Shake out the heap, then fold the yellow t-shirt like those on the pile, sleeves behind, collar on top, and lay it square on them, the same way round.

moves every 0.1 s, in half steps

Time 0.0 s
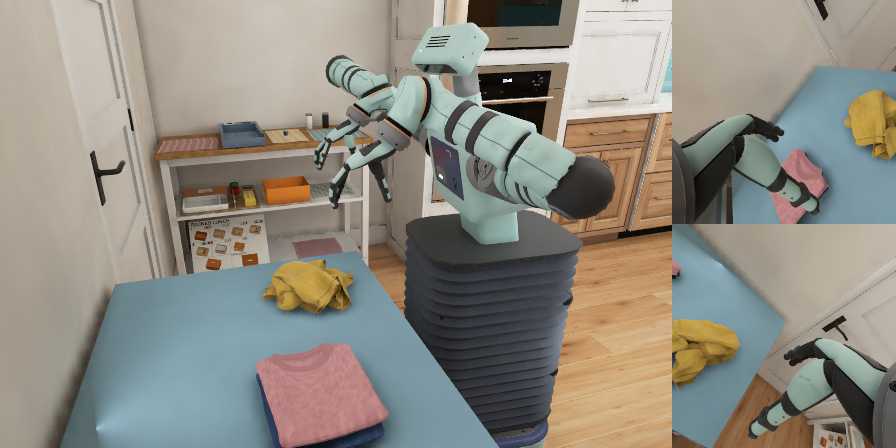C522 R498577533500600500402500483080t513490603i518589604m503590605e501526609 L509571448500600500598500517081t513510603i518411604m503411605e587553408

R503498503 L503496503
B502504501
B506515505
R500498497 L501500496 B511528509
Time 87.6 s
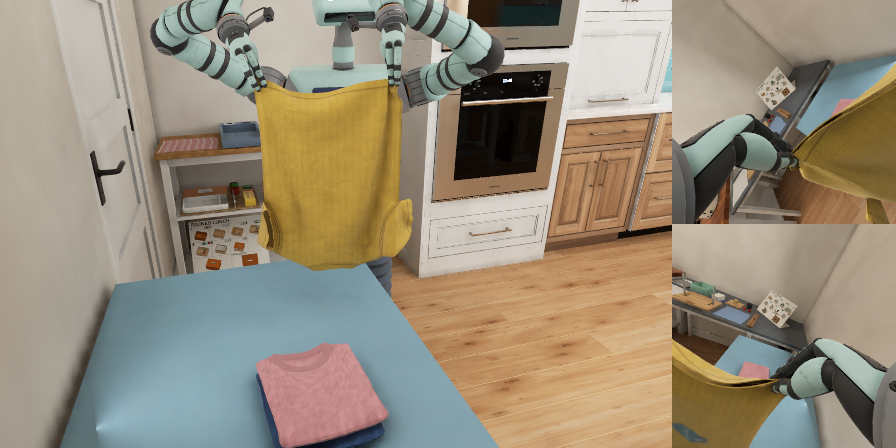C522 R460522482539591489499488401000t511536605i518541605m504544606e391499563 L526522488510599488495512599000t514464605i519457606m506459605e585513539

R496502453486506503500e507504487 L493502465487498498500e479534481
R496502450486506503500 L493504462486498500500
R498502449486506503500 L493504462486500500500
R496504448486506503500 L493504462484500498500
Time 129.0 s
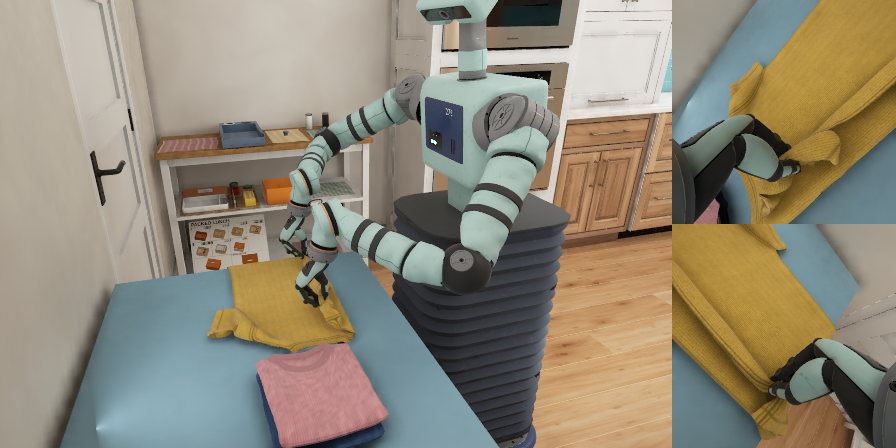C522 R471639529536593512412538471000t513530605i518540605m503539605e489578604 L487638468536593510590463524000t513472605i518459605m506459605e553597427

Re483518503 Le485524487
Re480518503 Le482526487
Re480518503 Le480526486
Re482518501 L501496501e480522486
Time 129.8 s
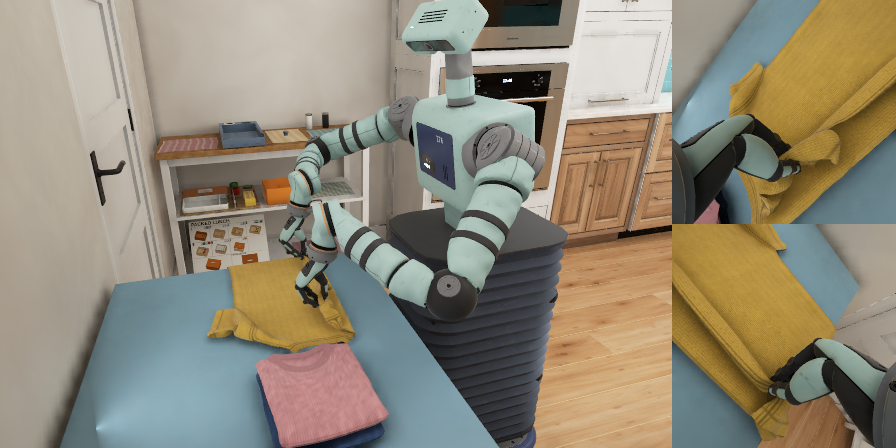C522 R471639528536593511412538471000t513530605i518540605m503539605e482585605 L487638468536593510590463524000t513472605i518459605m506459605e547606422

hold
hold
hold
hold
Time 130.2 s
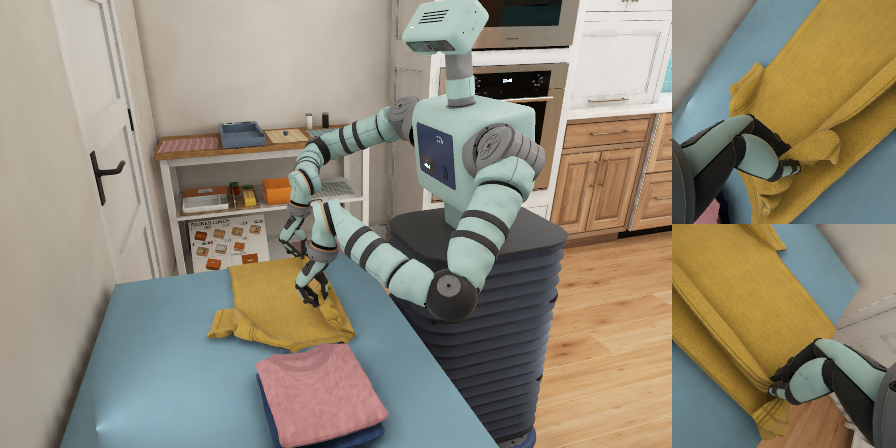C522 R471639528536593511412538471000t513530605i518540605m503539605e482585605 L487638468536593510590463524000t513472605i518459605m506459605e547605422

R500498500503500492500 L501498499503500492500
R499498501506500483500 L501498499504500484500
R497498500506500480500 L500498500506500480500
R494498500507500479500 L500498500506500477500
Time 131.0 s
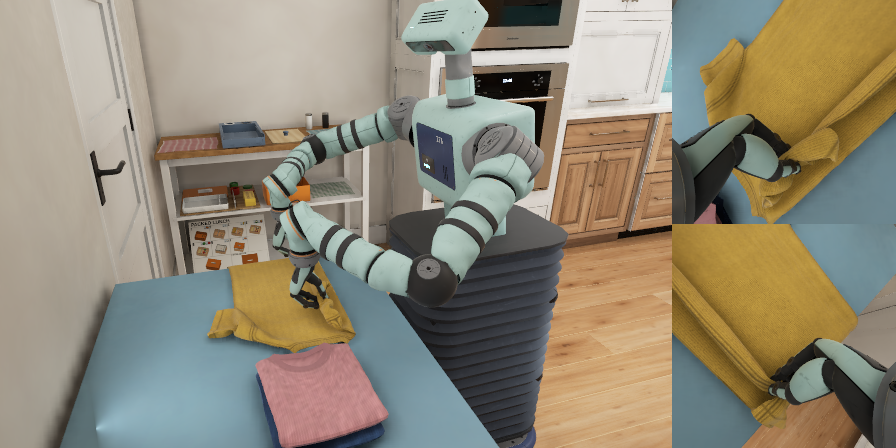C522 R469638529563575520429566477000t513531605i518540605m503539605e479582597 L487637468563575517573434520000t513472605i518459605m506459605e538598423

R494498500512500469500 L500500500510500468500
R494498500510500468500 L500498500510500468500e467484521
R496498501509500469500 L501498499509500469500
R496498501509500472500 L500500497507500470500
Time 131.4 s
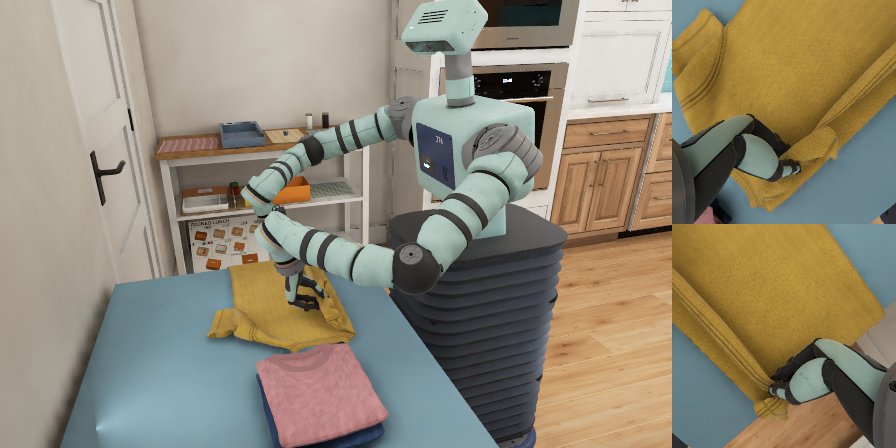C522 R468638529579555526448583483000t513531605i518541605m503539605e477581589 L487637468580556522554417514000t513472605i518459605m506459605e531594426

R497498500509500477500t503529486 L500498500506500475500
R499498501507500479500 L500498500506500477500
R499498501507500479500 L501498499506500480500
R499498501506500483500 L503498500504500484500
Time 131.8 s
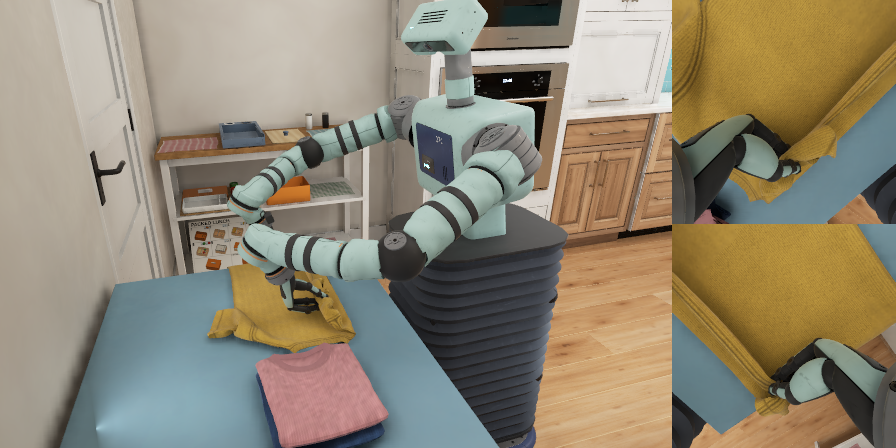C522 R468638529588538528464592488000t513531605i518541605m503539605e477580580 L487637467589538524537408510000t513472605i518459605m506459605e525590430

R500498500503500492500 L503498500503500492500
hold
hold
L503496500500500500500
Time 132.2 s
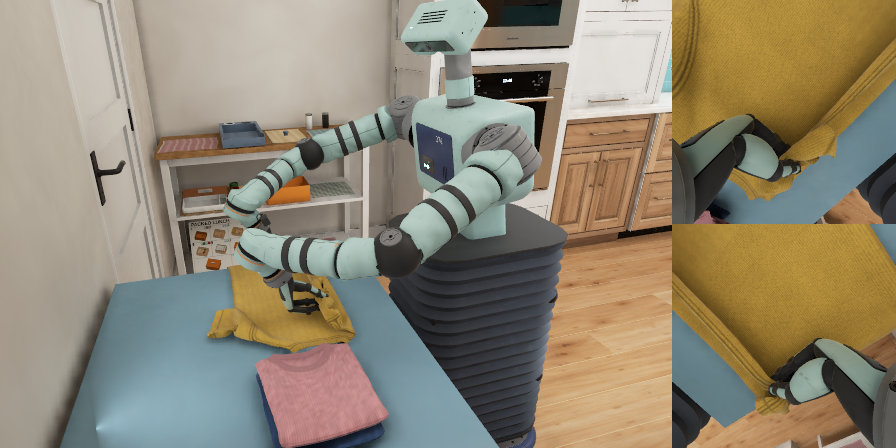C522 R467638529589534529467594489000t513531605i518541605m503539605e477580578 L487637467591535525533406509000t513472605i518459605m506459605e524589431

hold
R501496501501500499500t503526488i497482491m501492495 Lt503471487i498516492m498507496
Rt501511495i499499499m500504499 L501496501t501486494i500500499m498498499
R501494501t500494500i500512501m500518502 L501494501t500503499i500487501m499488501
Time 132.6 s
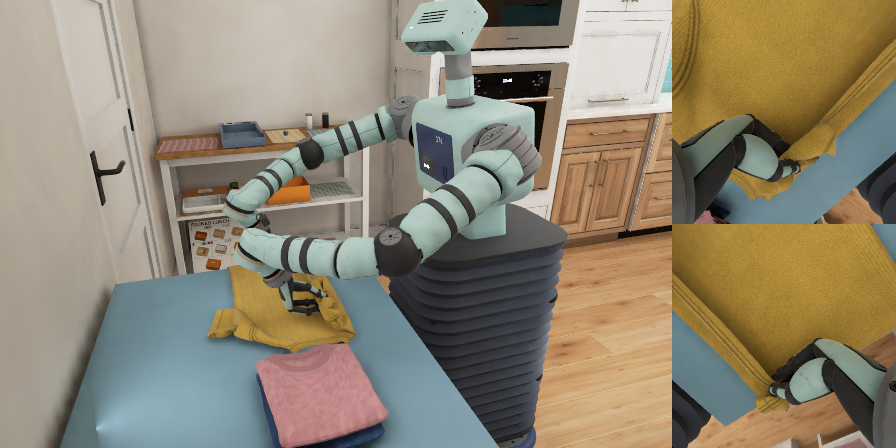C522 R467637529590534529468594490000t513532604i518543606m504542605e477580578 L487637467591534525533406509002t513471605i518457606m504456605e524589431

R500494500t499487500i500516500m499519500 L500494500t500509500i500483501m500485501e490490504
R500494500t499485501i499517500m500516500 L500494500t500512500i499483500m499486500
R500494500t500491500i499511499m500508499 L500492500t500508500i500491499m499491500
R501494501t500497500i500504500m500503500 L500494500t500503500i500497499
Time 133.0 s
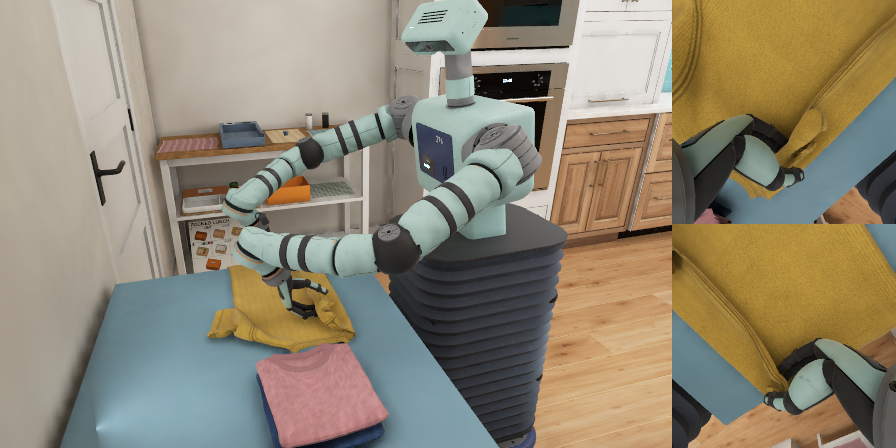C522 R467637529590534529468594490028t513519604i517560605m503560605e477580577 L487636467591534525533406509028t513481604i518440605m503441605e523587431

R501494501 L500494500
R500494500i500499500m500501500 L500494500
hold
Rm500499500
Rm500499500
hold
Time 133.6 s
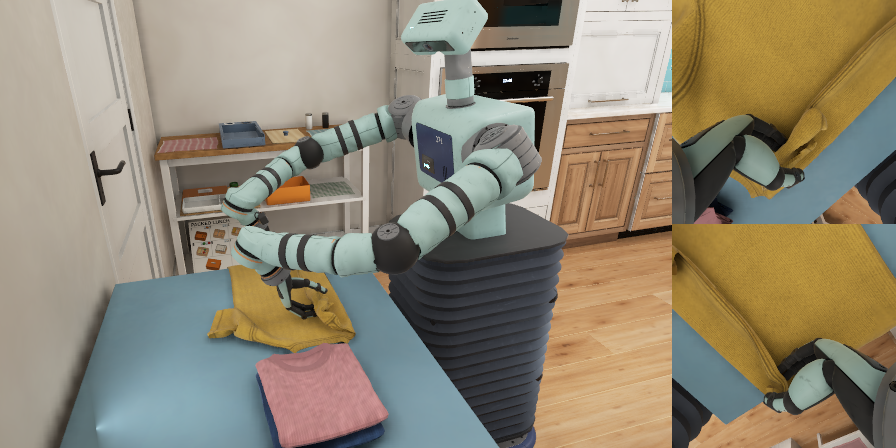C522 R466636528590534529468594490028t513519604i518560605m503560605e477579577 L486636467591534525533406509029t513481605i518440605m503440605e523587431

hold
R486494497497500508500 L486494497497500506500
R469490491494500517500 L469490491494500514500
R465488490494500517500 L465488490496500518500
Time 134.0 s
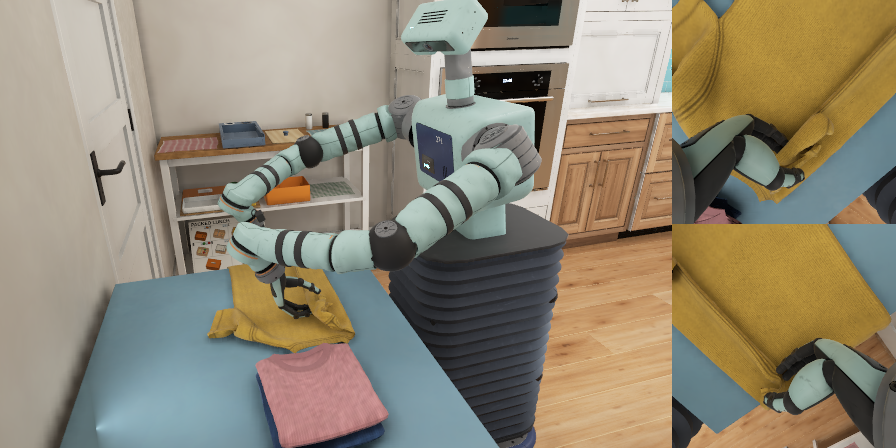C522 R463636528587540528462592488028t513519604i518560605m503560605e476578577 L482635466589539524538408511029t513481605i518440605m503440605e522586432

R469488491494500517500 L469488491496500518500
R473486493493500524500 L475484488493500524500
R476482496491500531500 L479482487491500531500
R477480500490500532500 L482480484491500534500
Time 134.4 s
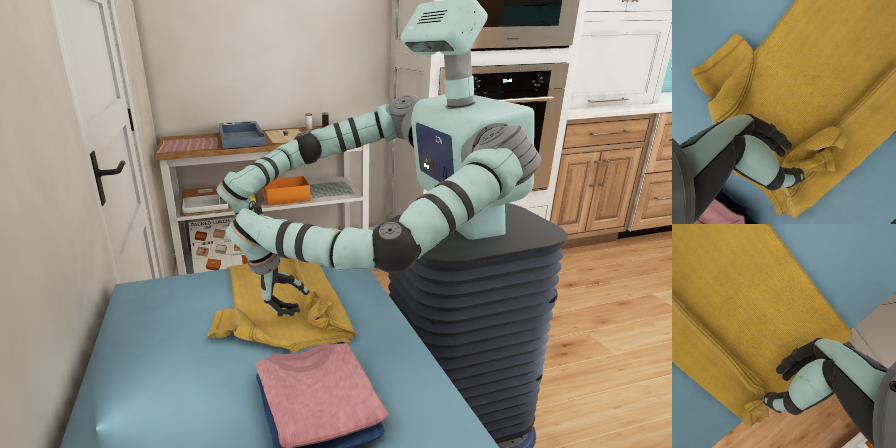C522 R455633526577559525444581482028t513519604i518560605m503560605e475576579 L475633463578559521557419516029t513481605i518440605m503440605e523586430

R480480500488500531500e498500533 L480476480491500531500
R479478498488500528500 L480476477491500528500
R477478500490500527500 L485476476493500527500e516508485
R479478501491500525500 L486472474493500527500
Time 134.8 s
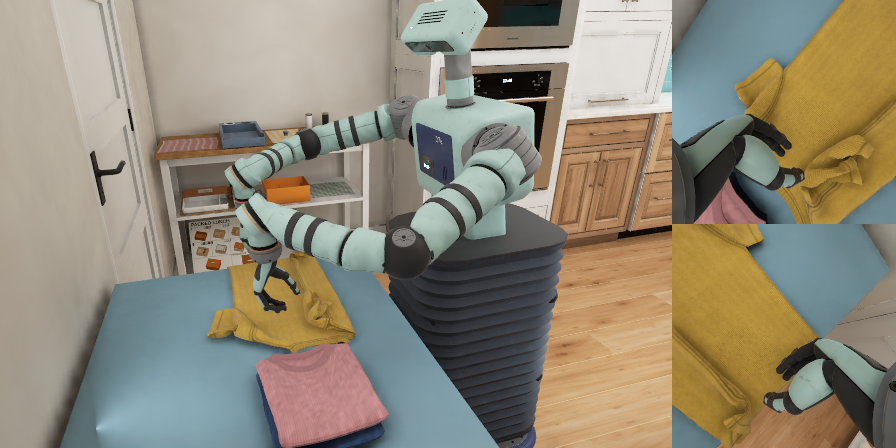C522 R449630525562576520428565476028t513519604i518560605m503560605e475575587 L470628457563576517573435520029t513481605i518440605m503440605e527586425

R480476500491500525500 L489470474493500527500
R480474497491500528500 L492468474491500528500
R477474497490500530500 L492468477493500530500
R476476496490500530500 L495468480491502531500
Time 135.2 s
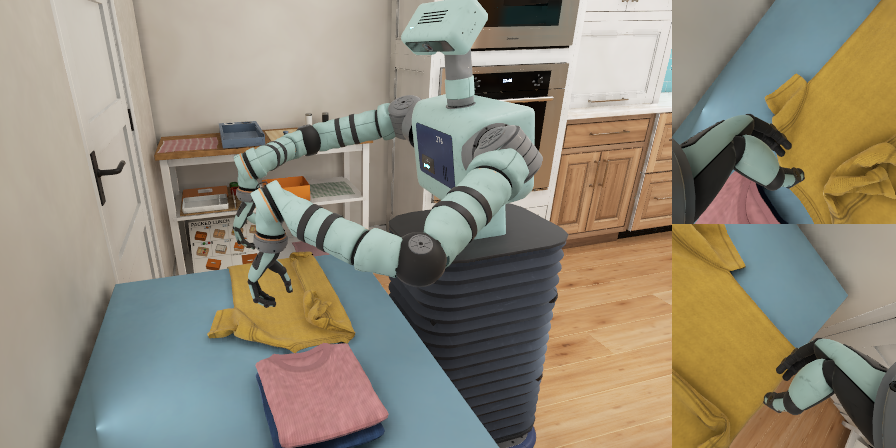C522 R443625524544589514416546473028t513519604i518560605m503560605e475573592 L466622452544589512586454523029t513481605i518440605m503440605e532586419

R476476496490500530500 L496468482490500530500
R477476494490500530500 L496468484491500528500
R479478493491500528500 L497468486493500527500
R482480493491500525500 L499470487494500525500
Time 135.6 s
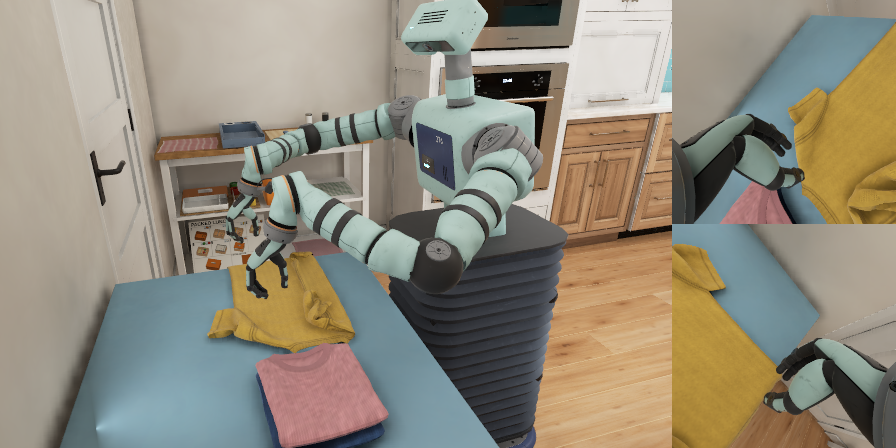C522 R437621523523597508408524470028t513519604i518560605m503560605e476573596 L465616448524597506594476525029t513481605i518440605m503440605e538587415

R482480493491500523500 L500472489493500524500e520514492
R482482493493500521500 L500472489494500523500
R485482493493500521500 L502474490494500520500
R486482494493500521500 L503476492494500520500
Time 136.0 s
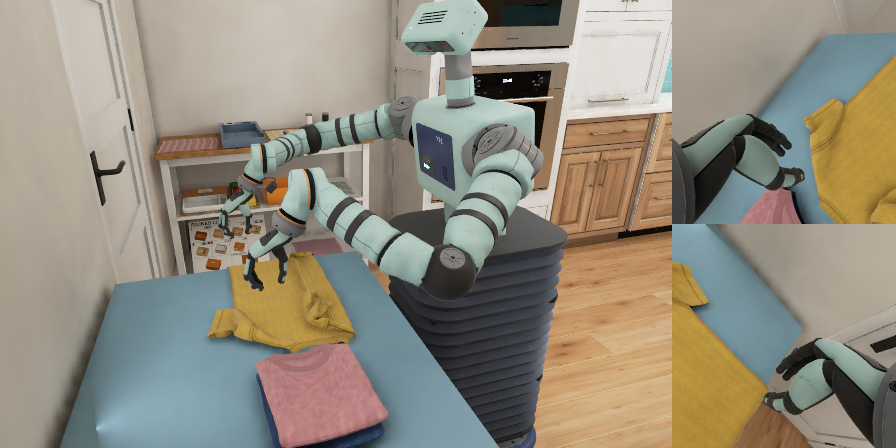C522 R432617521507600502405507469028t513519604i518560605m503560605e476574598 L464611445507600502596493526029t513481605i518440605m503440605e542589412

R489484494494500517500 L503478494496500518500
R493490496496500510500 L503484497
R499496499499500504500
hold
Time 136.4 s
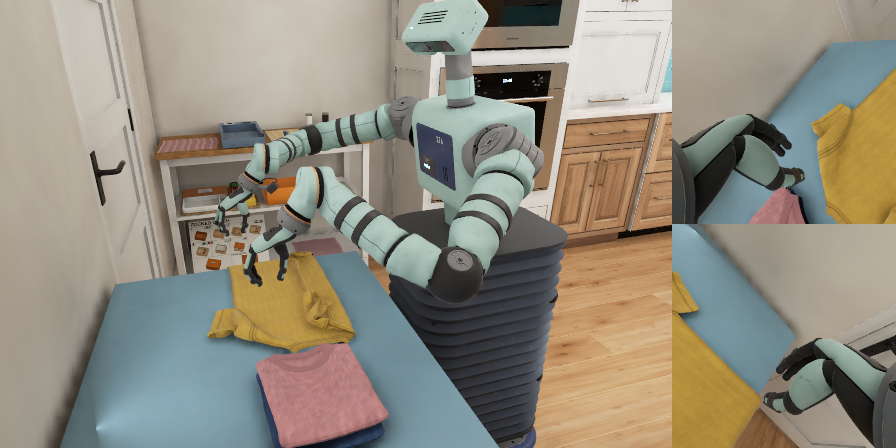C522 R430616520500600500405500469028t513519604i518560605m503560605e477574598 L464609444501600500597499526029t513481605i518440605m503440605e545589411

hold
L515502516499500501500
L528506531
L534510537500500503500
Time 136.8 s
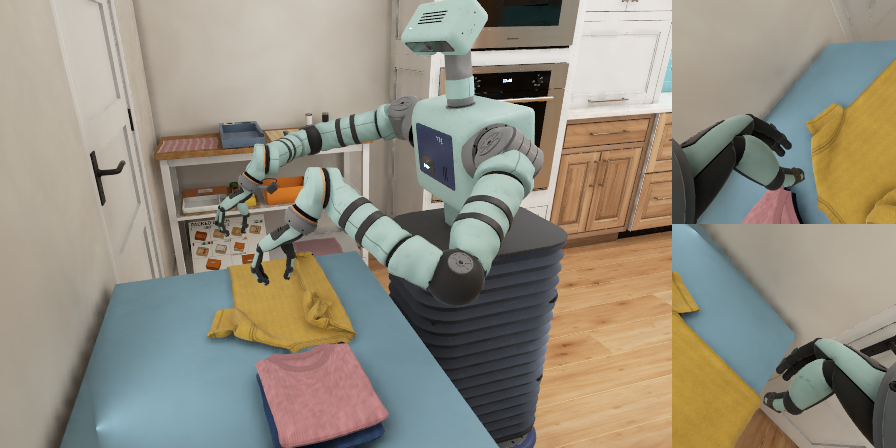C522 R430616520500600500405500469028t513519604i518560605m503560605e477574598 L467610447500600500597500526029t513481605i518440605m503440605e546590411

L536514540500500503500
L542518543500500503500
L543522547499500504500
L546528550499500504500
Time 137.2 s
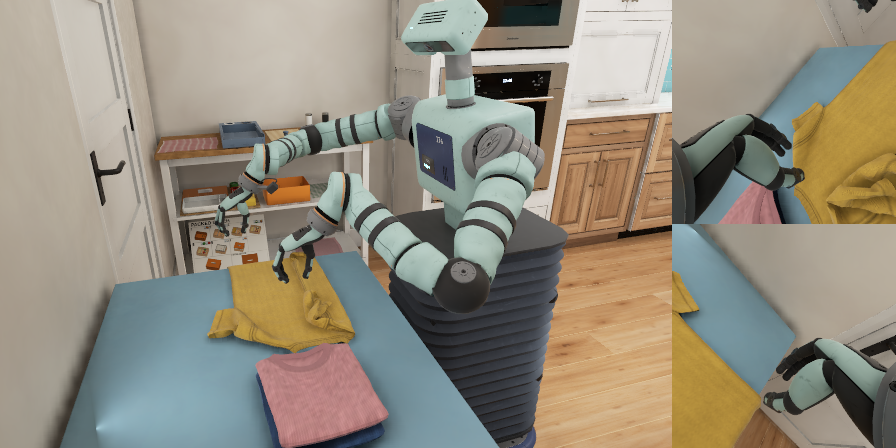C522 R430616520500600500405500469028t513519604i518560605m503560605e477574598 L476615458496600499596504526029t513481605i518440605m503440605e548595412

L548532549499500504500
L546534544499500504500
L542536540499500507500
L538538536499500507500
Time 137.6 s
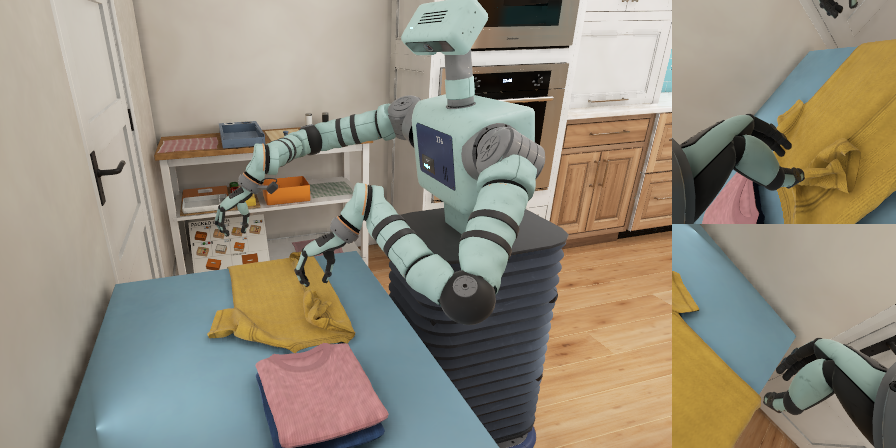C522 R430616520500600500405500469028t513519604i518560605m503560605e477574598 L486624467491600498596509526029t513481605i518440605m503440605e553603415

L534536531497500506500
L528532526499500507500
L524528521
L515516513500502503500
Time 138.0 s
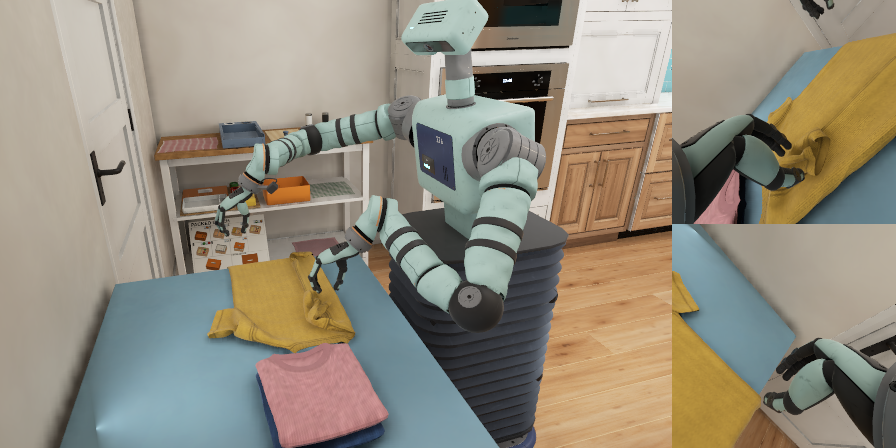C522 R430616520500600500405500469028t513519604i518560605m503560605e477574598 L491631473487599497596513526029t513481605i518440605m503440605e558609418

hold
hold
hold
L501510501500498497500
L501524501
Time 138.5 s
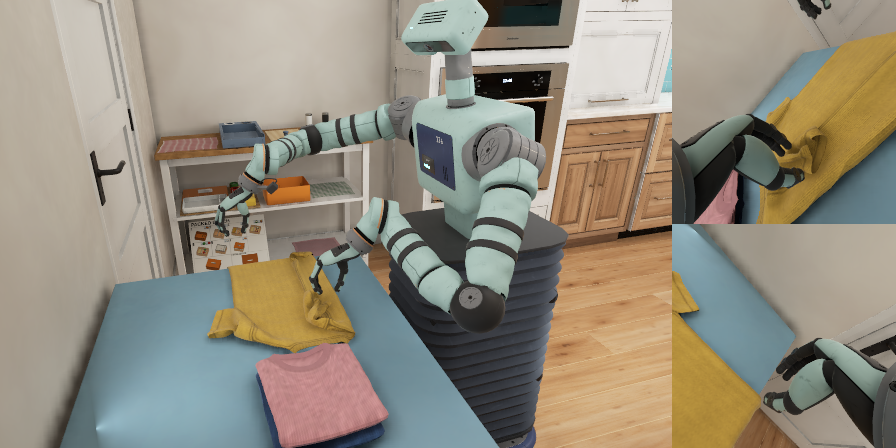C522 R430616520500600500405500469028t513519604i518560605m503560605e477574598 L491631473487599497596514526029t513481605i518440605m503440605e558610419

L501530501501500496500
L501528501
L501528501501500496500
L501526501501500496500
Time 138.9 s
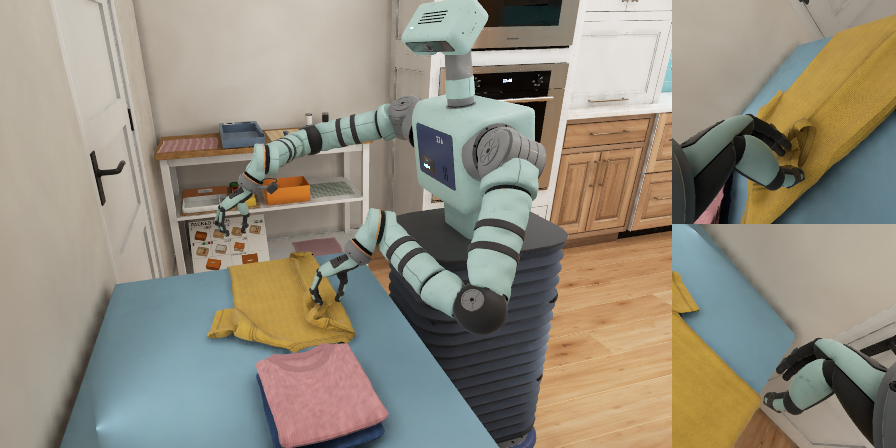C522 R430616520500600500405500469028t513519604i518560605m503560605e477574598 L491639473491600498596510526029t513481605i518440605m503440605e560611419

L501516501
hold
hold
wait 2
Lt500493500i500504500m500505500
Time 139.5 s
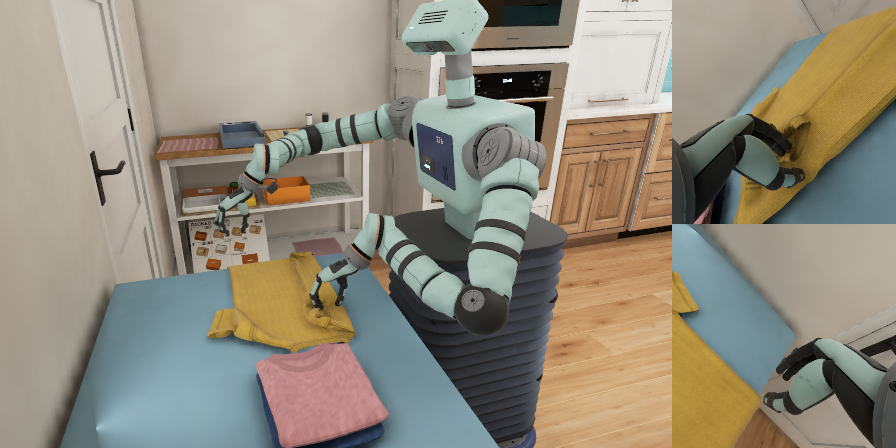C522 R430616520500600500405500469028t513519604i518560605m503560605e477574598 L491642473491600498596509526029t513481605i518440605m503440605e560611419

hold
Lt500494500i500504500m500506500
Lt500495500i500504500m500506500
Lt500495500i500504500m500506500
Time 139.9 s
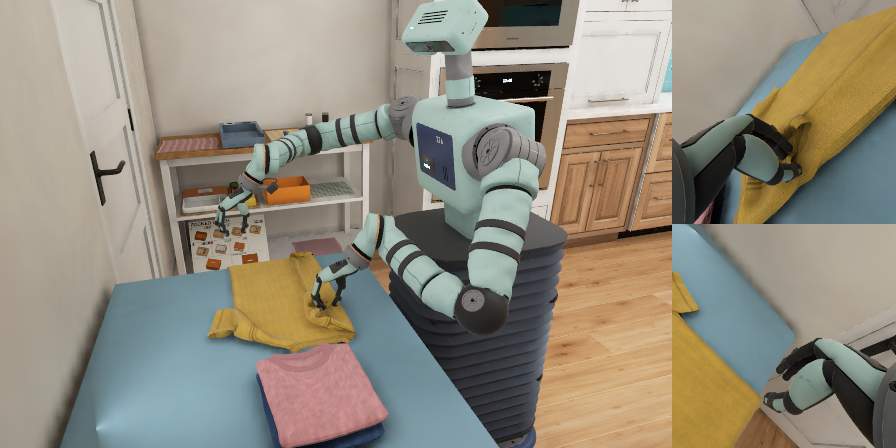C522 R430616520500600500405500469028t513519604i518560605m503560605e477574598 L491642473491600498596509526018t513475605i518444605m503446606e560611419

Lt500495500i500505500m500506500
Lt500494500i500505500m500506500
Lt500494500i500505500m500506500
Lt500494500i500505500m500507500
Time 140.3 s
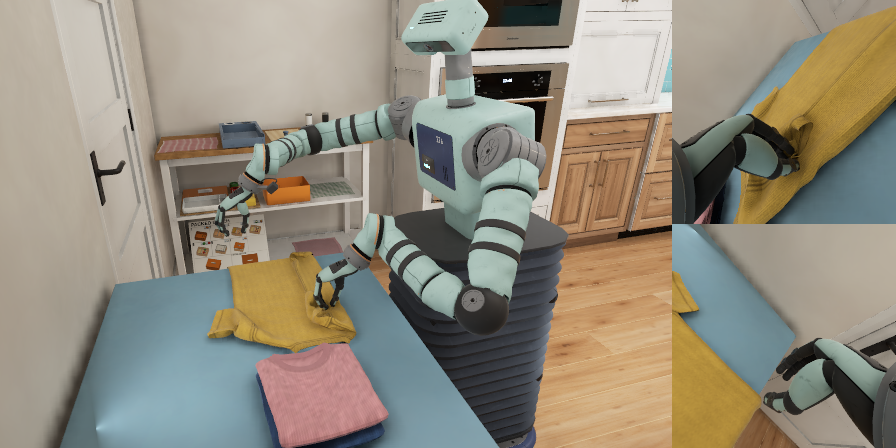C522 R430616520500600500405500469028t513519604i518560605m503560605e477574598 L491642473491600498596509526006t513469605i518449605m503453606e560611419

L503498500t500494500i500506500m500507499
Lt500493499i500506500m501507499
Lt500492499i500508499
Lt500496499i500509498
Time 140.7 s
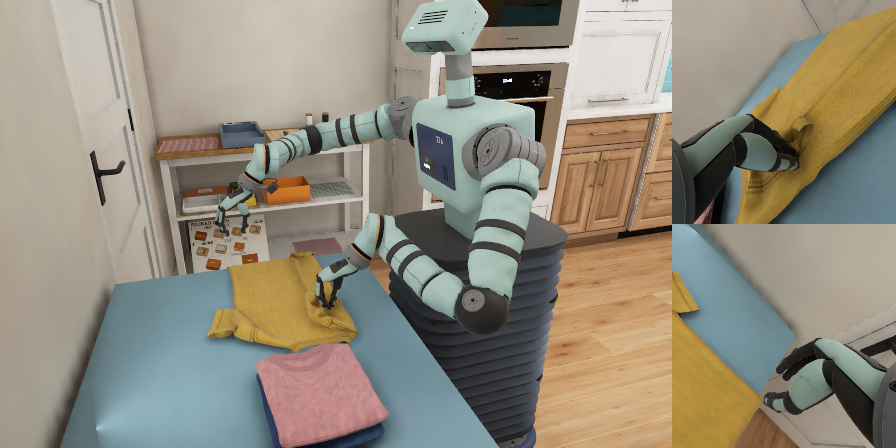C522 R430616520500600500405500469028t513519604i518560605m503560605e477574598 L491641473491600498596509526000t513467606i518452607m503457607e560611419

Lt500493498i500506498m500504498
Lt501480494i499511496m500507496
Lt502469487i498517492m501510494
Lt504462482i497521490m501512493
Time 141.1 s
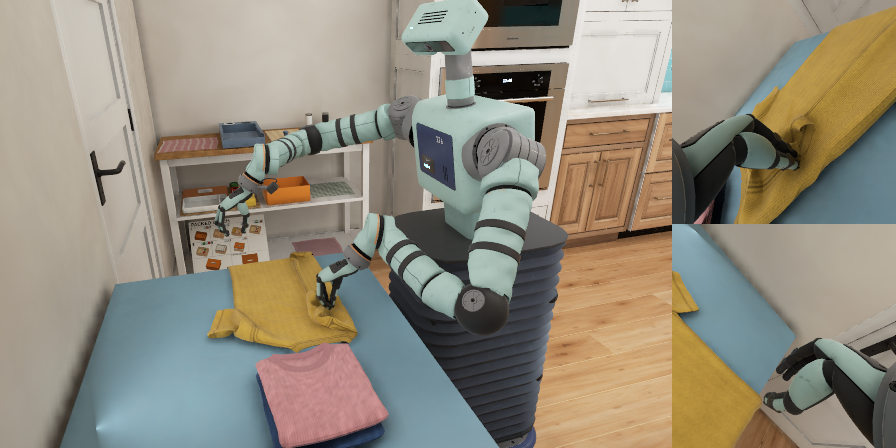C522 R430616520500600500405500469028t513519604i518560605m503560605e477574598 L491642473491600498596509526000t513467606i519457606m503460606e560611419

hold
Li498522489
hold
hold
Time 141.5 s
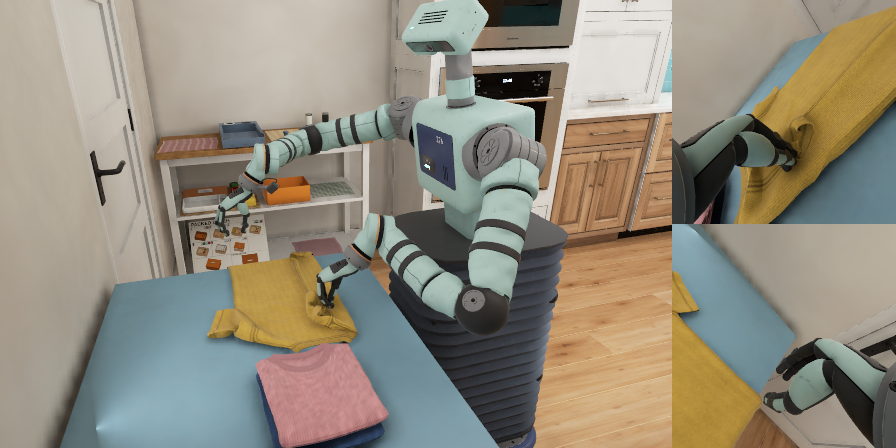C522 R430616520500600500405500469028t513519604i518560605m503560605e477574598 L491642473491600498596509526000t512461605i519455606m504465603e560611419

Lt505469484
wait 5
L497486500500500494500
L493474499502500490500
L493470499503500489500e475486497
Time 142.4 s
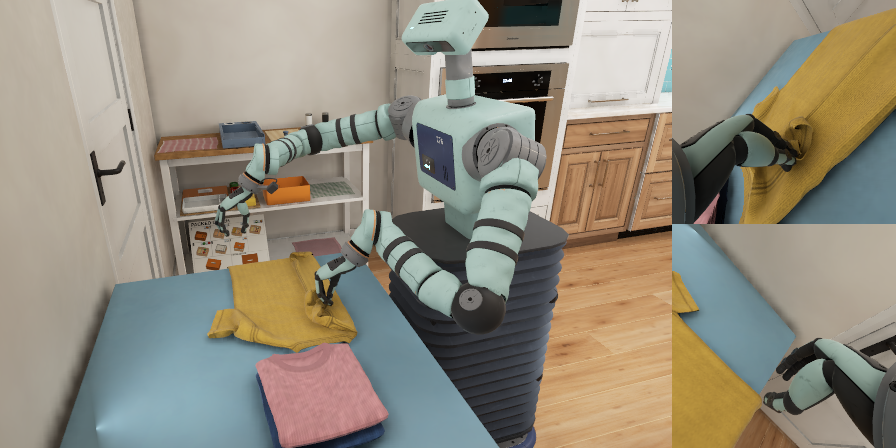C522 R430616520500600500405500469028t513519604i518560605m503560605e477574598 L491639473495600499596505526000t513461605i519455606m504465603e558611420

L494470497504500490500
L496480499
L500492500500500497500
hold
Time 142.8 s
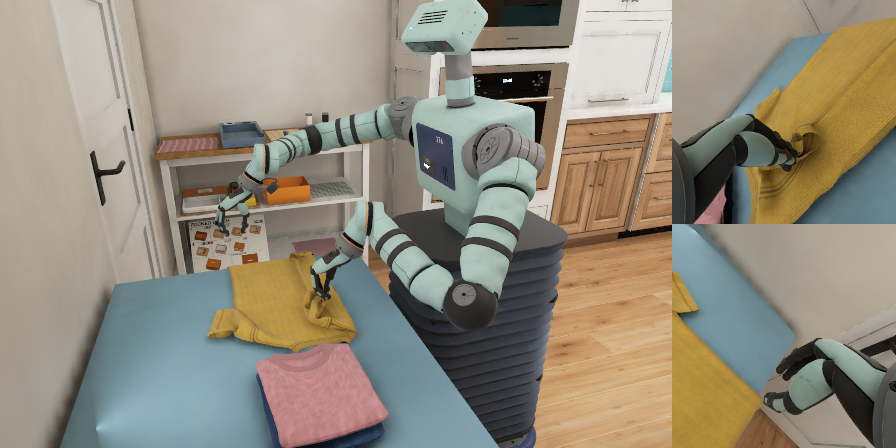C522 R430616520500600500405500469028t513519604i518560605m503560605e477574598 L490636472500600500597500526000t513461605i519455606m504465603e555608419

hold
hold
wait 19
L493488499501500493500
L483478494504500484500
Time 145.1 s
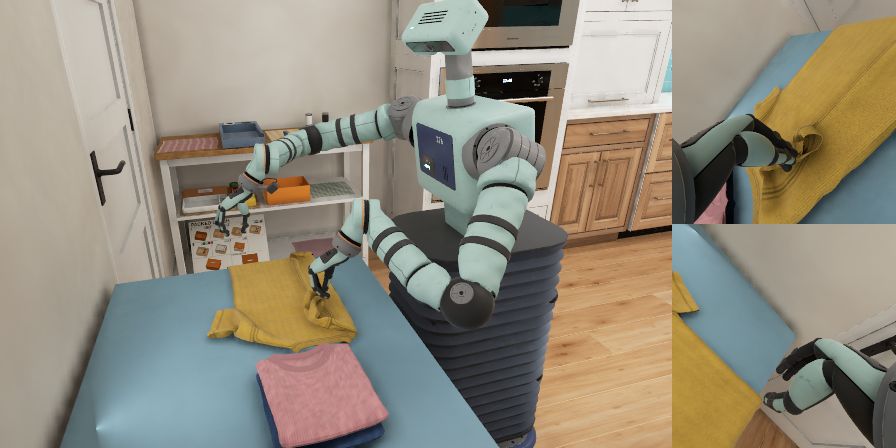C522 R430616520500600500405500469028t513519604i518560605m503560605e477574598 L489634472505600501596495526000t513460604i519456606m504465603e554608419

L476476493506500480500
L472478491506500477500
L468484490507500473500
L463492488509500472500
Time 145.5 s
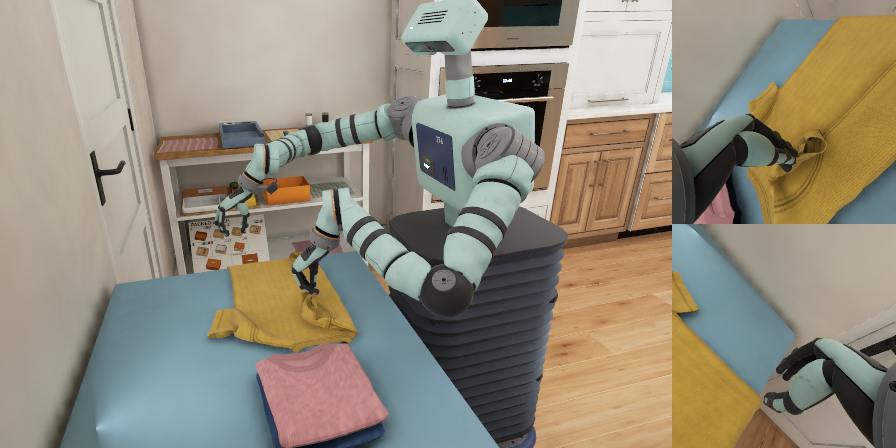C522 R430616520500600500405500469028t513519604i518560605m503560605e477574598 L482631470524597506594475525000t513460604i519456606m504465603e545602420

L456498487509500472500
L452504485507500470500
L455508485509500469500
L459510487509500469500
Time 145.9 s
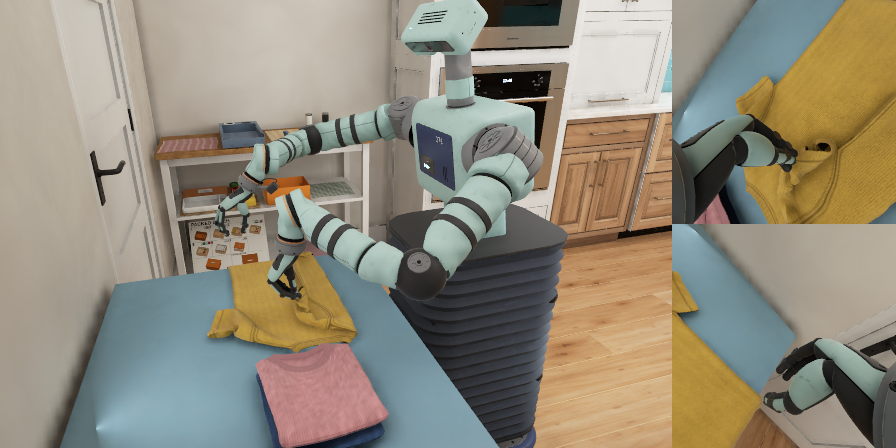C522 R430616520500600500405500469028t513519604i518560605m503560605e477574598 L472633467547588513585452523000t513460604i519456606m504466603e534597425

L463512488509500472500
L470514490507500473500
L477516491506500475500
L482518493506500477500
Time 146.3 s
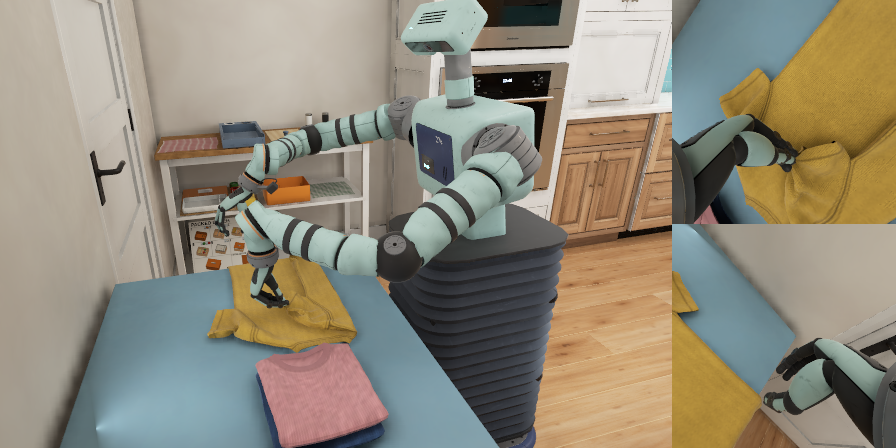C522 R430616520500600500405500469028t513519604i518560605m503560605e477574598 L466636465565574517572433519000t513460604i519456606m504466603e525592433

L484518496506500480500
L489516497504500484500
L496508496502500490500
L501500499
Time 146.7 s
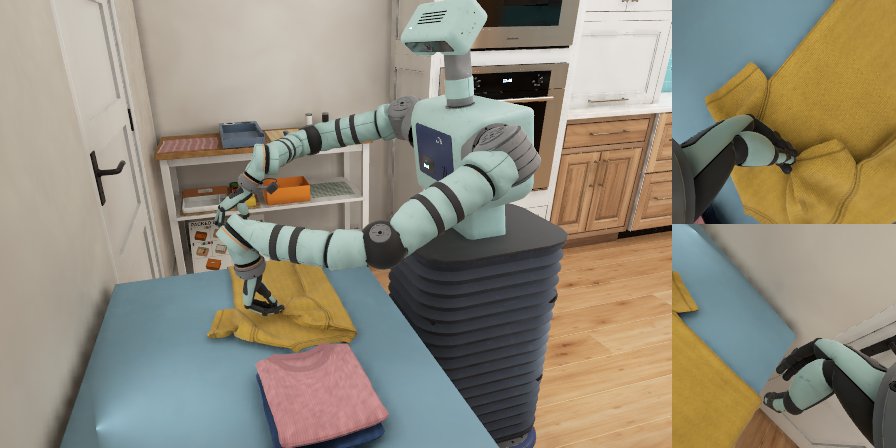C522 R430616520500600500405500469028t513519604i518560605m503560605e477574598 L464639464572566519564425517000t513459604i519455606m504469601e519589440

Lm500502499
hold
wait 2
Rt500497500i500503500m500503500 Lt504476487i497518491m500499500
L501494499t502493496i499504497m500491502
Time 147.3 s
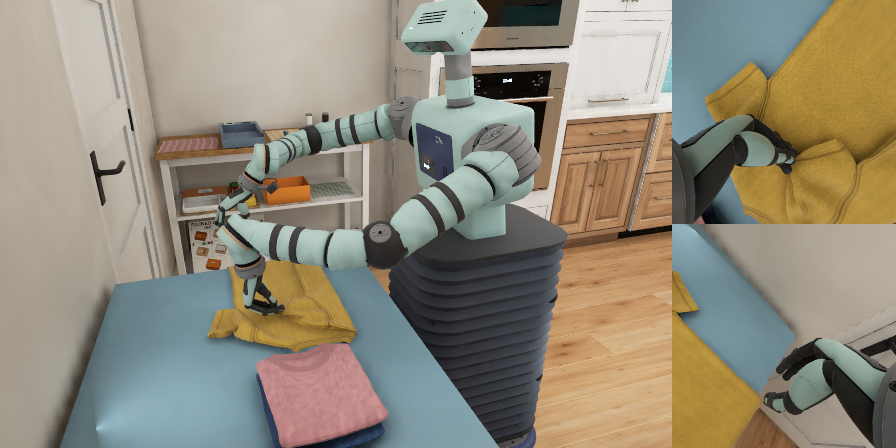C522 R430616520500600500405500469028t513519604i518560605m503560605e477574598 L464639464572567519564425517000t512459604i519455606m504469601e519589440

Rt500498500 L501492499t500517501i499488499m499477505
Lt501526501i499484500m499471505
L501494501t501531502i498482499
L500492500500500503500t500522500i499489499m500485502
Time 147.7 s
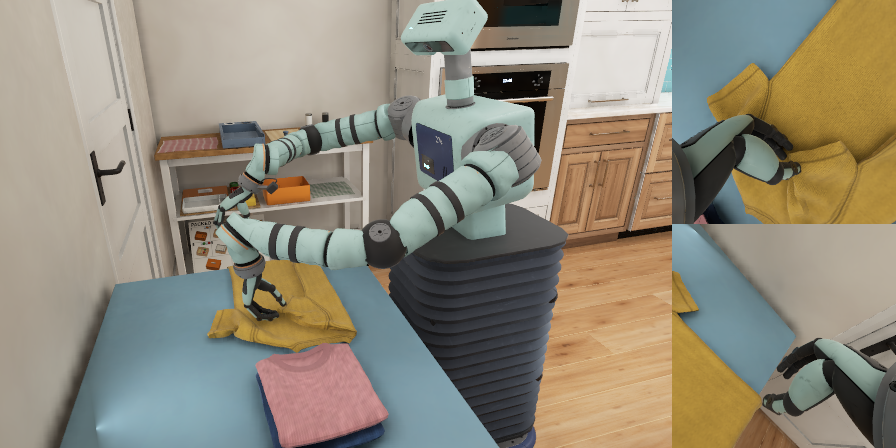C522 R430616520500600500405500469033t512516604i518563605m503562605e477574598 L463639464572567519564425517024t513478605i518440606m503443605e519589440

L487486496497500508500t500508499i500496499m500494500
L473482493496500516500t499501500m500497500
L466476491494500523500i500501501
R500500500500502497500 L462474487494502528500
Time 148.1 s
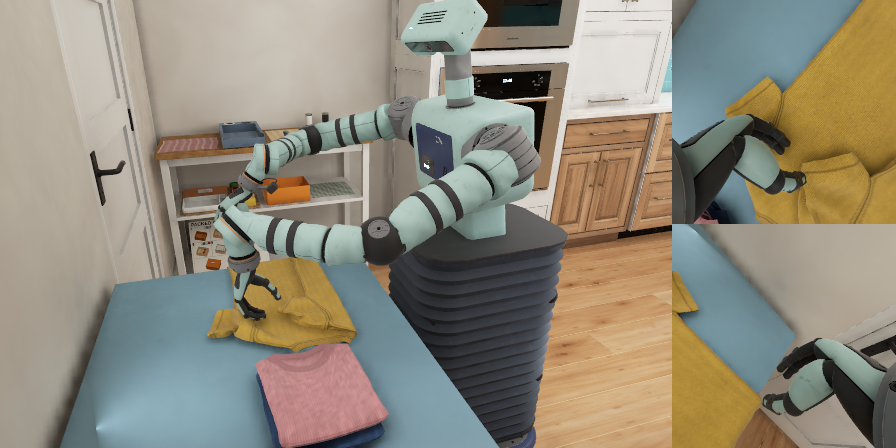C522 R430616520500600500405500469033t512516604i518563605m503562605e477574598 L457636463564575517572434520037t513485604i518435605m503437605e518587440

R494508494501502496500 L461472483493504532500i500501500
R486518489503500494500 L458470480491504534500
R482528487501500496500 L456472476491504534500
R482536487501502496500 L458476474491504534500
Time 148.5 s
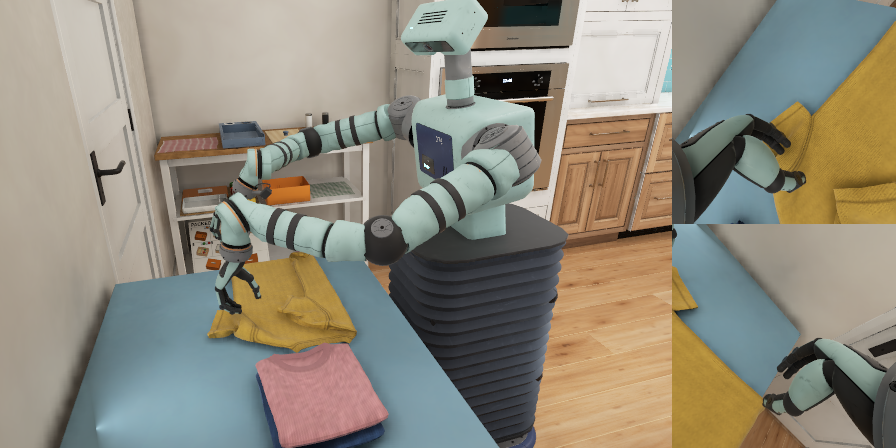C522 R427621518504600501405505470033t512516604i518563605m503562605e476576594 L447631458544589510587455520036t512485604i518437605m503437605e519586437

R486540491 L458484474493504535500
R492540494501502499500 L456494478493504535500
R499542499501500499500 L461510483493504530500
R503544500 L465526484494504525500
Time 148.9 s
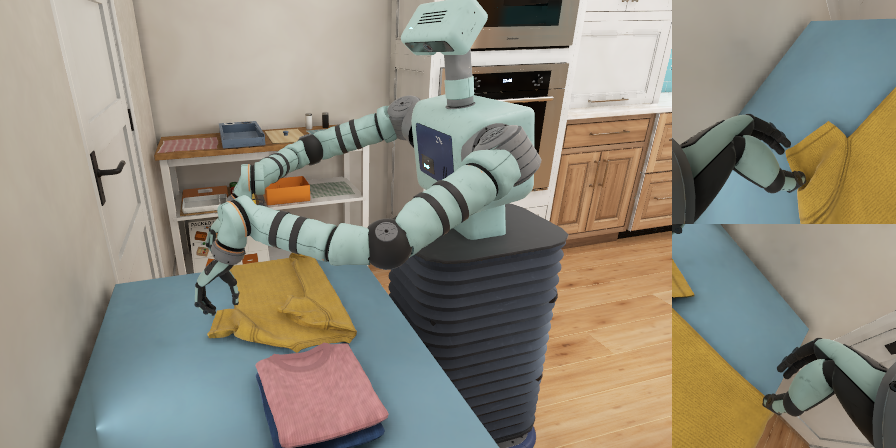C522 R424629516507600502405507471034t512516604i518563605m503563605e477580590 L437630453523597505595476520036t512485604i518436605m503437605e521587435

R501544501 L468534487497504523500
R503538500 L472534491497502520500
R503520500 L484522496497502511500
L499506499499500504500
